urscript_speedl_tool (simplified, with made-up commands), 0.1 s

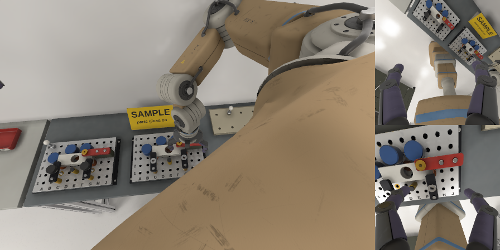R 3 601 243, 0 100 0, 100 0 -7, 104, tips 0 -61 146, 0 60 147. L -342 195 129, 0 100 0, 66 0 75, 126, tips 0 75 146, 0 -74 147. Base. Head -49 60. Camera 722, 0 87 50, 100 0 0

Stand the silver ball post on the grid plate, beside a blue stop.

right: speedl(in_tool([0.118, 0.076, -0.004, -0.01, -0.13, 0.86]), a=5)
right: rq_move(76)
right: set_thumb([0.000, 0.018, 0.008])
right: set_index([0.000, -0.022, -0.001])
left: speedl(in_tool([0.000, 0.005, 0.000, 0.00, 0.00, 0.00]), a=5)
left: rq_move(0)
left: set_thumb([0.000, 0.000, 0.000])
left: set_index([0.000, 0.000, 0.000])
set_base([0.000, 0.000, 0.00])
set_head([0.00, 0.00])
